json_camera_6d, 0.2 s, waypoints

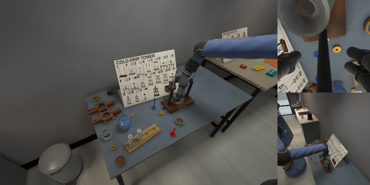R 237 17 915, -38 75 53, 22 63 -74, 81, tips 0 -53 177, 15 51 178, -15 51 178. Base. Head -10 43. Camera 773, 0 -73 -69
{"arm": {"position": [0.237, 0.017, 0.915], "rotation": [0.898, 0.166, 0.408, 0.220, 0.634, -0.741], "gripper": 0.081, "thumb": [0.000, -0.053, 0.177], "index": [0.015, 0.051, 0.178], "middle": [-0.015, 0.051, 0.178]}, "base": [0.000, 0.000, 0.000], "head": [-0.178, 0.752]}

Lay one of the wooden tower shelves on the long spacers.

{"arm": {"position": [0.237, 0.008, 0.907], "rotation": [0.898, 0.166, 0.408, 0.220, 0.635, -0.741], "gripper": 0.083, "thumb": [0.000, -0.053, 0.177], "index": [0.015, 0.052, 0.178], "middle": [-0.015, 0.052, 0.178]}, "base": [0.000, 0.000, 0.000], "head": [-0.178, 0.752]}
